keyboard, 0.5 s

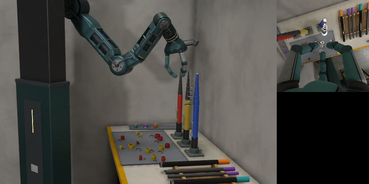R 185 184 1539, 20 98 -8, -59 5 -81, 27, tips 0 -23 152, 18 11 153, -18 10 152. Base. Camera 548, 0 17 99, 100 -1 0

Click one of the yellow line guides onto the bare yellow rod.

> a96 f109 w17 k1 q9 j3 z12
